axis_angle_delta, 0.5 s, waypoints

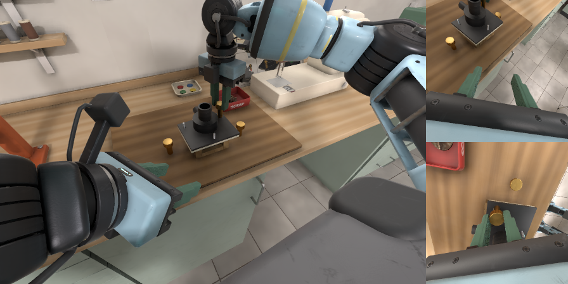R 565 -266 1026, 0 0 -100, -94 -33 0, 25. L 360 -67 1062, 36 -64 -68, -88 -48 -1, 56. Base. Head -29 45. Camera 187 -39 1308, 63 -34 -70, -48 -88 0

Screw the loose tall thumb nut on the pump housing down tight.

right position: 0.1 0.0 0.0; rotation: 0.02 0.00 -1.00 40.4; gripper: 2.0
left position: 0.0 0.0 0.0
base: 0.0 0.0 0.0
